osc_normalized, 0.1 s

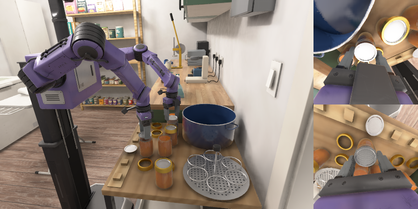R 429 -84 125, -1 0 -100, -47 88 0, 66. L 553 110 126, -1 0 -100, -73 -68 0, 65. Base. Camera 612 -862 586, -14 92 -36, 99 13 -5

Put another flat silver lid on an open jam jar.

[-0.001, -0.003, -0.020, 0.000, 0.000, 0.000, -0.24, -0.004, -0.004, -0.018, 0.000, 0.000, 0.000, -0.24, 0.000, 0.000, 0.000]
